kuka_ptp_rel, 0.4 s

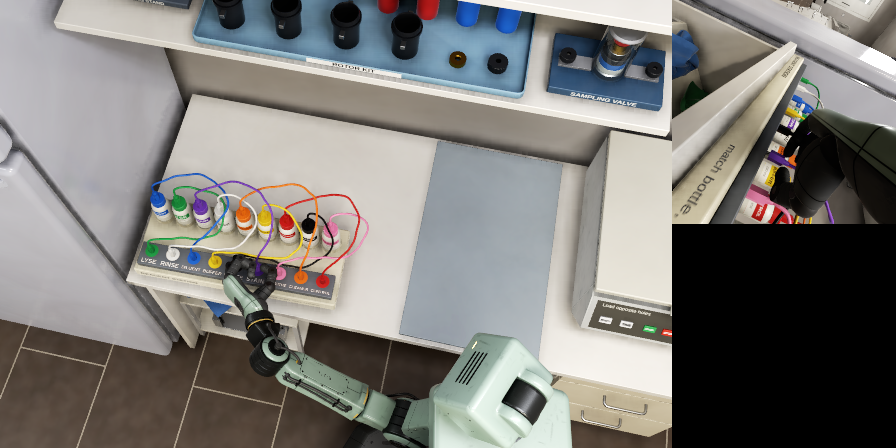R joints -70 9 103 -62 -57 -25, 473 461 843, 93 -28 -23, 29 96 3, 9, tips 22 36 129, 24 75 130, 8 53 89, -13 48 79. Torso joints 499. Base. Camera -177 210 2530, 41 4 -91, 6 -100 -2

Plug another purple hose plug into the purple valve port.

PTP_REL {A1 0.18, A2 0.03, A3 0.10, A4 0.18, A5 0.10, A6 -0.21}
GRIP(1.0)
SET_thumb({thumb_x -0.1, thumb_y 4.4, thumb_z 0.0})
SET_index({index_x 1.1, index_y -8.3, index_z 0.0})
